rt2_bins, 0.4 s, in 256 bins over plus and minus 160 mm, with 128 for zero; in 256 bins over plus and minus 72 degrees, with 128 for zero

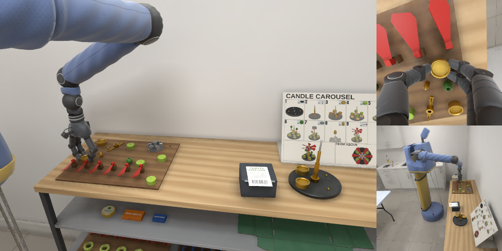R 619 200 33, 1 0 -100, 7 100 0, 36, tips 0 -29 175, 15 30 177, -15 29 177. Base. Camera -92 -703 638, 80 43 -41, 45 -89 -5

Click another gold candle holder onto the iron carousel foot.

0 132 103 167 128 129 130 219 128 129 128 128 127 128 128 127 128 128 128 128
